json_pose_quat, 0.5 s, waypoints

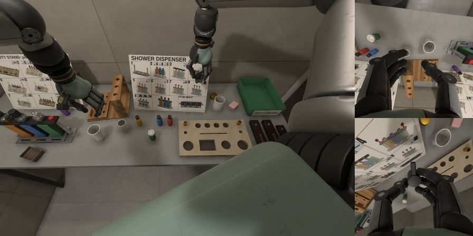R 551 -343 247, -1 0 -100, -84 -54 1, 19, tips 0 -18 144, 23 14 146, 0 18 147, -23 8 144. L 557 118 253, 1 0 -100, 40 92 1, 30, tips 0 25 145, 23 -23 147, 0 -23 147, -23 -23 147. Base. Head -26 55. Camera 121 -34 666, 51 -25 -82, -43 -90 0
{"right": {"position": [0.551, -0.343, 0.247], "rotation": [0.002, 0.879, -0.477, -0.002], "gripper": 0.019, "thumb": [0.000, -0.018, 0.144], "index": [0.023, 0.014, 0.146], "middle": [0.000, 0.018, 0.147], "ring": [-0.023, 0.008, 0.144]}, "left": {"position": [0.557, 0.118, 0.253], "rotation": [0.003, 0.205, 0.979, 0.003], "gripper": 0.030, "thumb": [0.000, 0.025, 0.145], "index": [0.023, -0.023, 0.147], "middle": [0.000, -0.023, 0.147], "ring": [-0.023, -0.023, 0.147]}, "base": [0.000, 0.000, 0.000], "head": [-0.446, 0.959]}

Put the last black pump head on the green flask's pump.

{"right": {"position": [0.549, -0.344, 0.248], "gripper": 0.004, "thumb": [0.000, -0.009, 0.141], "index": [0.023, 0.010, 0.145], "middle": [0.000, 0.007, 0.143], "ring": [-0.023, 0.007, 0.144]}, "left": {"position": [0.556, 0.117, 0.254], "rotation": [0.004, 0.204, 0.979, -0.001]}, "base": [0.041, 0.124, -0.002], "head": [-0.438, 0.959]}
